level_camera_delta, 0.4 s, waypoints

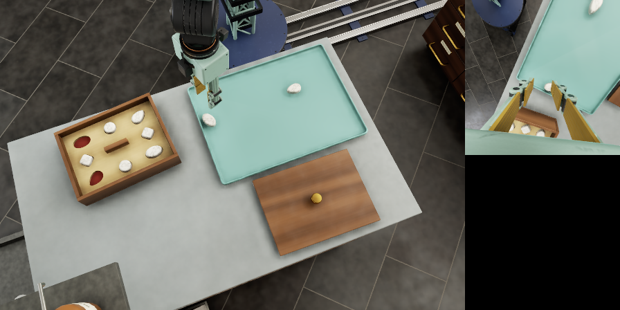R -91 982 530, -2 100 -1, 64 0 -77, 51. Camera 1083, -2 94 33, 100 2 0

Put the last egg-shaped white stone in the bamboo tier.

R644513534501521498500
